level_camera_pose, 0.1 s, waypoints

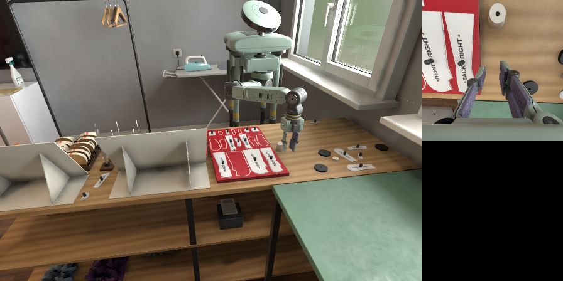R 346 584 956, 0 100 0, 99 0 17, 28. Base. Camera 666, -2 49 87, 100 4 0
R586646489500600500599500517028 B500500500

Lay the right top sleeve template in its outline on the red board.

R595646491500600500599500513028
